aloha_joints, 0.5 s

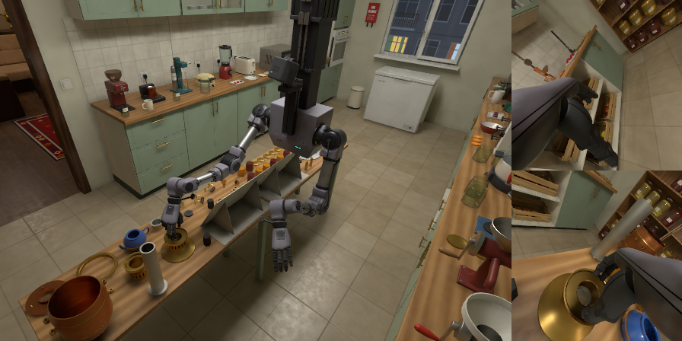R joints 51 -2 50 17 -68 -31, 721 -193 125, 0 0 -100, 86 52 0, 60, tips 15 9 125, 24 84 125, 5 84 125, -11 40 66, -27 38 59. L joints 14 5 112 153 89 -158, 540 286 138, 4 25 -97, -83 -53 -17, 96, tips 15 12 123, 26 -105 124, 5 -106 125, -16 -106 122, -40 -102 103. Torso joints 427. Base. Camera 1229 675 1117, -66 -51 -55, -63 77 4
[0.240, 0.090, 1.953, 2.674, 1.546, -2.761, 1.00, 0.015, 0.012, 0.123, 0.026, -0.105, 0.124, 0.005, -0.106, 0.125, -0.016, -0.106, 0.122, -0.040, -0.102, 0.103, 0.881, -0.040, 0.870, 0.299, -1.189, -0.550, 0.63, 0.015, 0.009, 0.125, 0.024, 0.084, 0.125, 0.005, 0.084, 0.125, -0.011, 0.040, 0.066, -0.027, 0.038, 0.059, 0.427, 0.000, 0.000, 0.000]

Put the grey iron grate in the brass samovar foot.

[0.240, 0.091, 1.952, 2.674, 1.546, -2.761, 1.00, 0.015, 0.012, 0.123, 0.026, -0.105, 0.124, 0.005, -0.106, 0.125, -0.016, -0.106, 0.122, -0.040, -0.102, 0.103, 0.639, 0.060, 1.408, 0.453, -1.544, -0.620, 0.63, 0.015, 0.009, 0.125, 0.024, 0.084, 0.125, 0.005, 0.084, 0.125, -0.011, 0.040, 0.066, -0.027, 0.038, 0.059, 0.427, 0.000, 0.000, 0.000]
